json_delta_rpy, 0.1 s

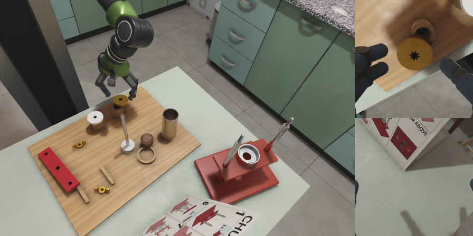R 568 -304 210, 51 39 -77, 78 -59 22, 126, tips 0 -75 146, 12 74 147, -12 74 147. L 234 165 98, 6 -1 -100, -64 -77 -2, 59, tips 0 39 145, 12 -37 147, -12 -37 146. Base. Camera 726 -43 677, -42 42 -80, 63 78 8

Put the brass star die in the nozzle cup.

{"left": {"position": {"x": -0.5, "y": 0.9, "z": -7.1}, "rotation": {"roll": -1.0, "pitch": 0.5, "yaw": 0.9}, "grip": 0.47}}
